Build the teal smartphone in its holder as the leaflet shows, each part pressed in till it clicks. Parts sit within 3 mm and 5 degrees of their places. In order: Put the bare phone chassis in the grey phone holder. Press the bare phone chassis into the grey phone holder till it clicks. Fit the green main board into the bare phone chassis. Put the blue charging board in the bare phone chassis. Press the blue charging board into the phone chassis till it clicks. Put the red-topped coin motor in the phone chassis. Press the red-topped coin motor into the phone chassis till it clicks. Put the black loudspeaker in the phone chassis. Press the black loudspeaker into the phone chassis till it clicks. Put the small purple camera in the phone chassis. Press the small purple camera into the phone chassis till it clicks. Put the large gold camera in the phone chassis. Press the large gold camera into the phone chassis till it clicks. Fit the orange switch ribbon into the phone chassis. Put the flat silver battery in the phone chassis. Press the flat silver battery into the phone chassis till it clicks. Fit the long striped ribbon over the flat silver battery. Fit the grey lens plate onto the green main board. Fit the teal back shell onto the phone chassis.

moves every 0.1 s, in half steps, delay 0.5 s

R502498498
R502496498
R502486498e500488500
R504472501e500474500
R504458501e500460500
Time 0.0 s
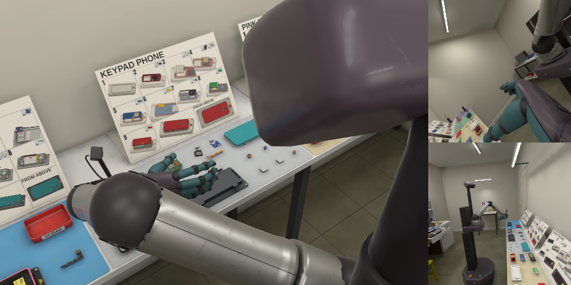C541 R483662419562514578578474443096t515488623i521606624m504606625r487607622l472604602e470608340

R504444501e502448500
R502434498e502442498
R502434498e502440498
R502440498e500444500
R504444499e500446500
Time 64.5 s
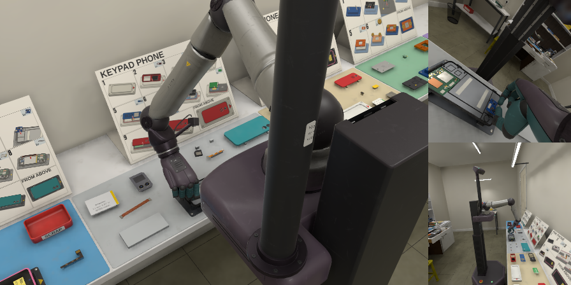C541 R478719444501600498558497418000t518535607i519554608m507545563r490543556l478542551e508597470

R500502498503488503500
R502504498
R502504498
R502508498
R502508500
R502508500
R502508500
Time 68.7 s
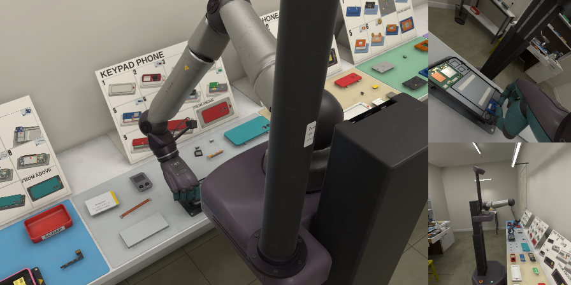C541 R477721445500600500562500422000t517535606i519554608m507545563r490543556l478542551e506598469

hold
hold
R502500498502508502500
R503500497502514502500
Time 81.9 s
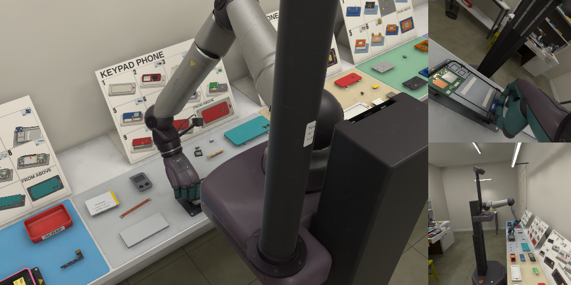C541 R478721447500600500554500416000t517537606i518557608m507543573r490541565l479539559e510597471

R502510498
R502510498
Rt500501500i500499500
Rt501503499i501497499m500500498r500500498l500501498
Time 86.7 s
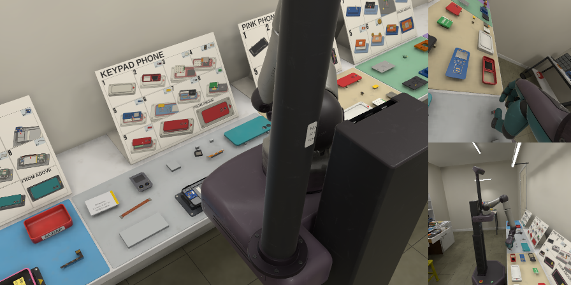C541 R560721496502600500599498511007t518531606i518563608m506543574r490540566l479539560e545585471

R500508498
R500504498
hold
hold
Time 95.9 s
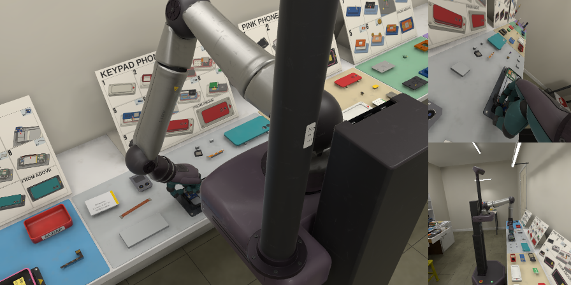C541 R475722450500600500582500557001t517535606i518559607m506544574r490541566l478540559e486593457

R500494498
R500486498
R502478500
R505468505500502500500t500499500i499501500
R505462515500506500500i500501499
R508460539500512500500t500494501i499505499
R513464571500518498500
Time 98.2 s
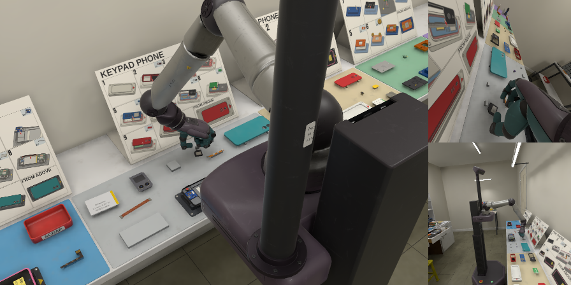C541 R483720497503600500597497525019t517523607i517571608m506544574r490541566l479539560e504598468

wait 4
R500498498
hold
hold
R500506498
R500514498
R503526497
R503534497
R505534495
R503526497
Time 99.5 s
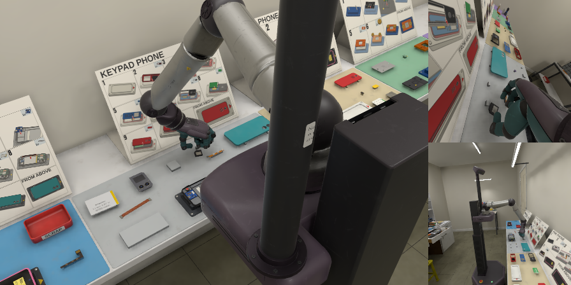C541 R482721497503600501597497525019t517523607i517571608m506544574r490541566l479539560e503599468

R502516498
hold
R502504500
hold
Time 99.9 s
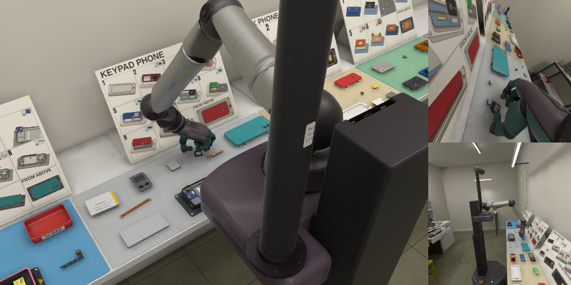C541 R482724497503600500597497525019t517523607i517571608m506544574r490541566l479539560e503601468

Rt500505500i500494500
hold
hold
Ri501494500
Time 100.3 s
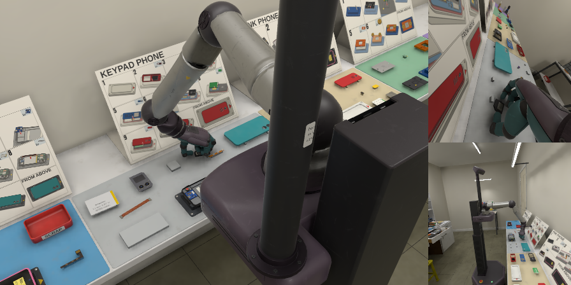C541 R482728496503600501597497525019t517523607i517571608m506544574r490541566l479539560e502605468

Rt500501500i501494500
Ri500499500
Rt500500499i500498498
Rt500502498i500497497m500500497r500500498l500500498
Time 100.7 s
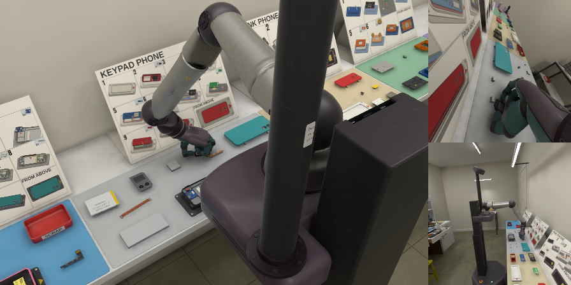C541 R483728496503600501597497525014t517527607i517567608m506544574r490541566l479539560e502605468

Rr500500497
R502494498t501504498i501495498m500500497l500500497
R502488498t500505498i501494498m500500497r500500497
R502478498500498500500t500505498i501493498m500500497r500500497l501501498
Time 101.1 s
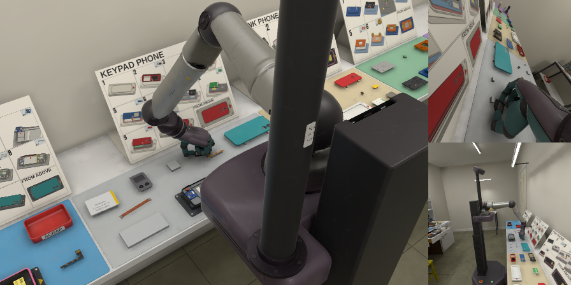C541 R483728496503600501597497525011t517528607i518564608m506544574r490541566l479539560e502605468

R503472497500492500500t500505498m500500497l501501498
R502468492500484500500i502492497m500500497r500500497l501501498
R502470484500474500500
R502472474500462500500i501492496m500500497r500501497l500500498
R503476462500452502500
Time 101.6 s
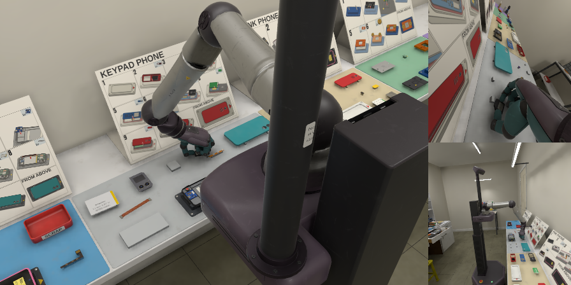C541 R483727496503600501597497525010t518529606i518564608m506544570r490541563l479540557e502604468

R503476451500446502500m500500497r500501498l500500498
R503476441500440502500
R503478433500436500500
R502480427498432500500m500501499r499501499l500501499
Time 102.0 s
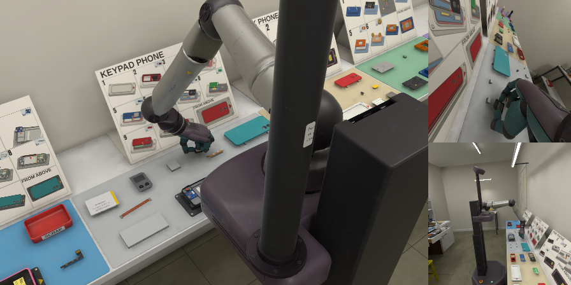C541 R483723496503600501595497532010t518529607i518563609m506544567r490541559l479541554e503599468

R503484425498432500500e482460480
R503486423498432502500e482468480
R505488423500432502500e484476482
R506490421500432502500e483482484
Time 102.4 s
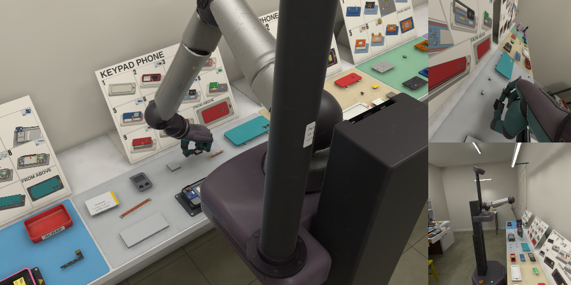C541 R483719489502600501582498557010t518528607i518563608m506544563r490542557l479541552e501590466

R504490421500432502500e485488486
R504492421498432500500e486496491
R503494423498432500500
R503496425498432500500
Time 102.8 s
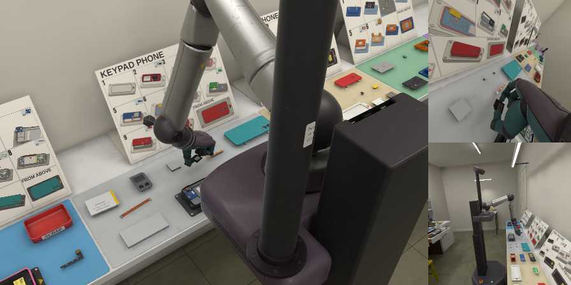C541 R483717479502600501559498581011t518528607i518563608m506545563r490542556l478542551e498583462

R505500425498432502500
R504502427500432502500
R503506431500432502500t499506497r500501499
R502510439500436502500
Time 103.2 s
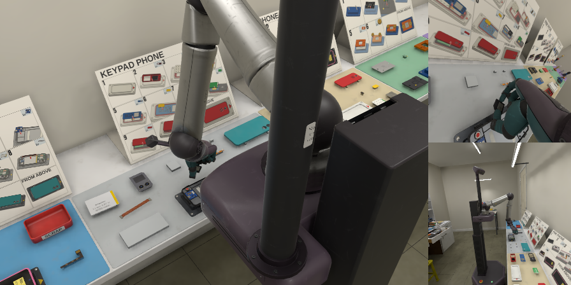C541 R483715466500600501524499597011t518528607i518563608m506545562r490542556l478542551e496581460

R503512451498444500500
R502516464498452500500
R503516476500464500500
R503516486500476502500
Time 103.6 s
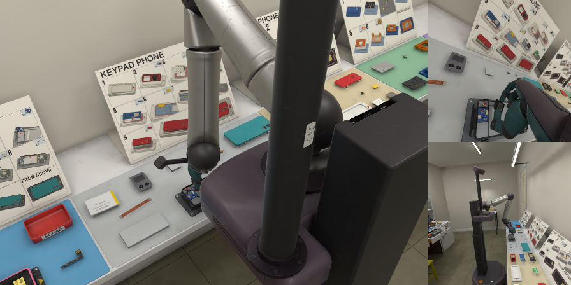C541 R483715453501600500482500598011t518528607i518563608m506545562r490542556l478542551e493582459

R501512494500486502500
R502508498
hold
hold
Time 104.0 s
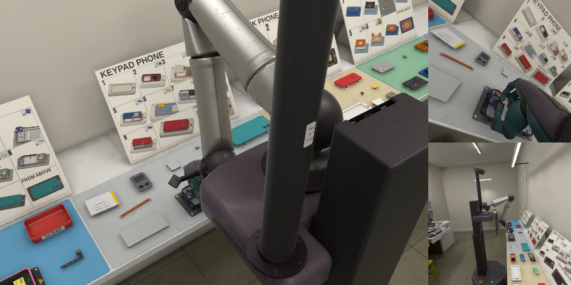C541 R483717444501600500451500587011t518528607i518563608m506545562r490543556l478542551e491586459

hold
hold
hold
hold
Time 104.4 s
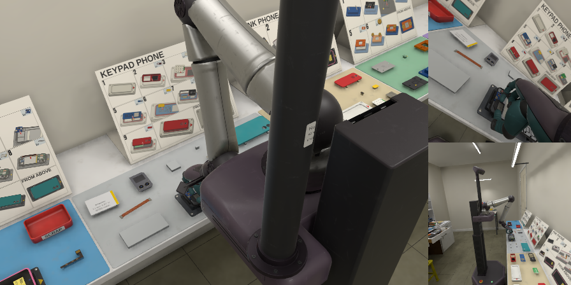C541 R483719443500600500441500581011t518528607i518563608m506545562r490543556l478542551e491589460

R502500498503498503500
R503504497507498506500
R503506497
R502508498
R500508498502498500500
hold
R500504498
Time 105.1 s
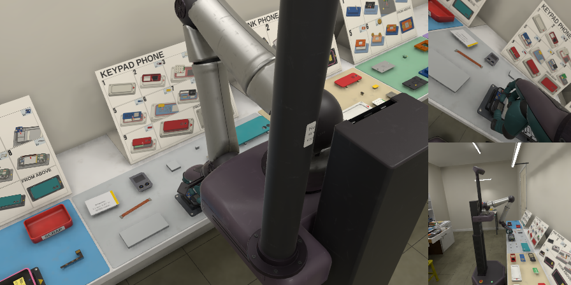C541 R483719443500600501441499580011t518528607i518563608m506545562r490543556l478542551e491590460

R502502500t499504498i501494498
Rt500501499i501498499
Rt500499500i500501500
Rt500497500i500503499
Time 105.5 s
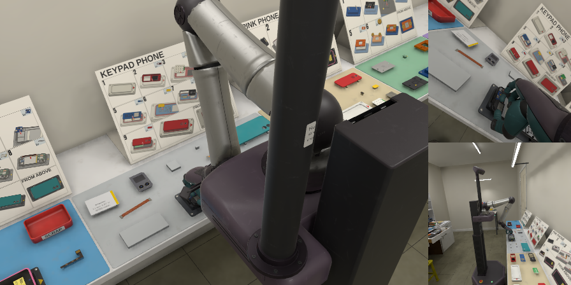C541 R483721443498600503440496580011t518528607i518563608m506545562r490543556l478542551e490593460

R502500498i499503500
hold
hold
hold
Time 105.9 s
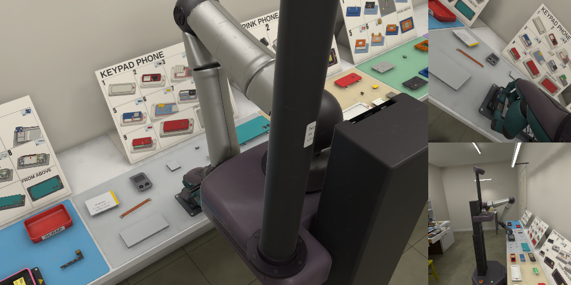C541 R483721443498600503440496580011t518528607i518563609m506545562r490543556l478542551e490594460

Rt500501500m500499502r500499502l500499501
R502494500m500499507r500498504l501498503
R505490497i500500499m500499508r500497505l501498506
R518490486497502497500m500499507r500499506
R529494474495504497500m500500505
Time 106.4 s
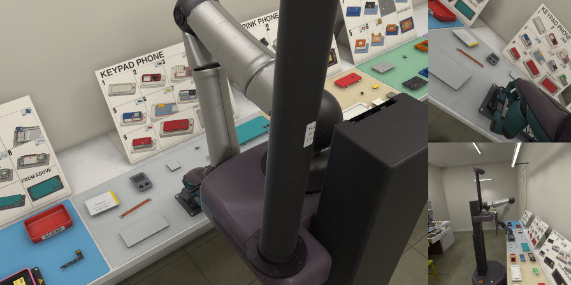C541 R483721443498600503440496580015t518526607i517566609m506545562r490543556l478542551e490594460

R528498476495504497500r500500504l500500502
Rm500500502r500500502l500500502
R508504494r500500502
R505506497m500500501
R502506498
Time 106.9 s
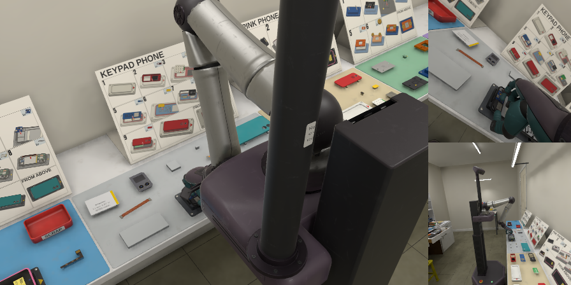C541 R484720442498600503440497580013t518527607i517566608m506544570r490540561l479539556e490593460

R502506500
R502506500
R502508500
R502508498
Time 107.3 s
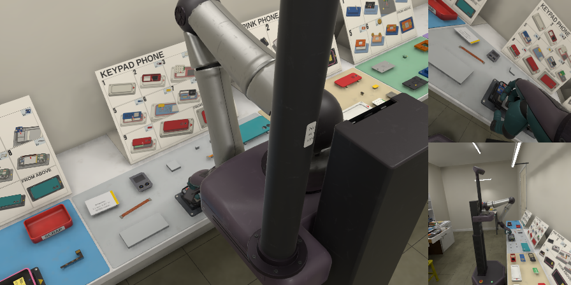C541 R487720439500600500441500581013t518527607i517566608m506543574r490541565l478539559e490594461

hold
Ri500501502
hold
hold
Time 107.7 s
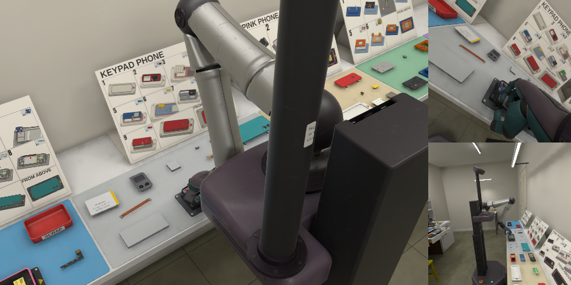C541 R487721439500600500441500581013t518527607i517566607m506543574r490541565l478539559e490595461

R502496498i499502503
R503488497
R502478498i499502503e508474500
R504472501e510466500
R510466510i500500499e520458502
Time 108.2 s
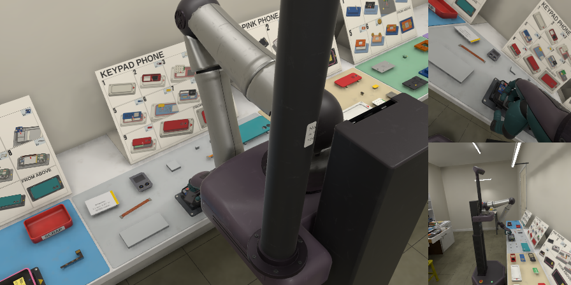C541 R487722439499600501441499581012t518527607i518565606m506543574r490541565l478539559e490596461

R521464523t500501499i501497498
R540466550i501498499
R560470577i500499499
R581478604t500503499i500497499m500500499
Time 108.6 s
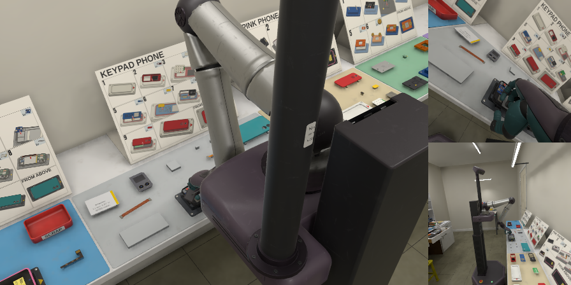C541 R487720439500600500441500581013t518527607i517567609m506543574r490541565l478539559e490595461

R595484622t500503501i500498500m499500500
R605490633502502500500t499501500i500498499
R608494637t500501500i500499500m500500501
R610500638i500498499m501500500
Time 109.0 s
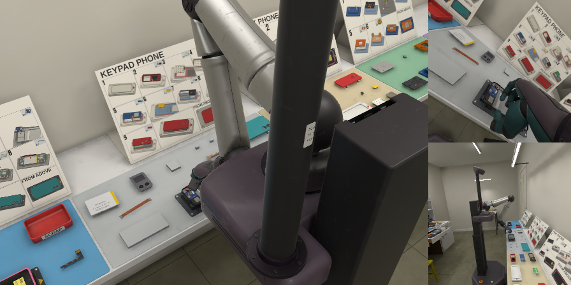C541 R491715444500600500441500581012t518528606i518565608m506544574r490541565l479539559e495587462

R608506637t500500501i500501500
R609512635502502500500t500502500i500498500
R603518632t500500501i500500501m500500501
R594524618
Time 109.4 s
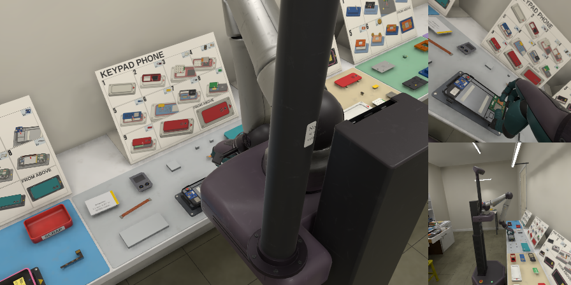C541 R505712463500600501441499581008t517530606i518564607m506543574r490541565l479539559e511578466

R578528598t500499500
R554530568
R534528540
R516520520
